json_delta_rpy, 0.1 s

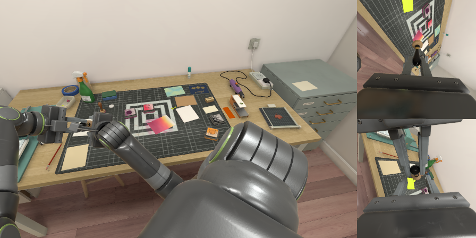R 620 -259 297, 89 -11 -43, 26 -65 71, 48. L 627 -231 319, -3 -75 -66, 27 -65 71, 21. Camera 103 -70 764, 41 -59 -69, -82 -57 0

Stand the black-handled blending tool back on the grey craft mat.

{"right": {"position": {"x": 6.7, "y": -0.4, "z": -2.6}, "rotation": {"roll": 0.1, "pitch": 0.1, "yaw": 0.5}}, "left": {"grip": 0.00}}
